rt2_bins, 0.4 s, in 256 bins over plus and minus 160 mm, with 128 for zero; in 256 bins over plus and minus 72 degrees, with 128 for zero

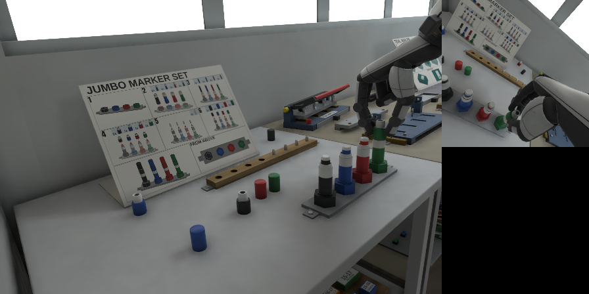R 501 -25 962, -1 0 -100, 99 13 -1, 17, tips 21 48 176, 34 86 178, 9 86 177, -14 61 79, -31 60 72. Base. Camera 60 553 1167, 87 -37 -32, -42 -90 -10

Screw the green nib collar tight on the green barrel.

0 128 129 128 127 128 95 250 128 128 128 128 128 128 128 128 128 128 128 128 128 128 128 128 128 128
